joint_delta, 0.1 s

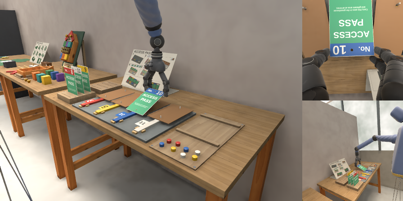R joints 101 31 -125 81 -63 14 51, 884 -279 92, -2 0 -100, 2 100 0, 121, tips 0 -76 177, 15 70 178, -15 64 178. Torso joints 789. Base. Camera 112 -1090 444, 63 70 -35, 74 -67 -1

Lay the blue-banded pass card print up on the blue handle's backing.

R475475490451517509486486t500503501i500494501m500500500 T502 B500500500
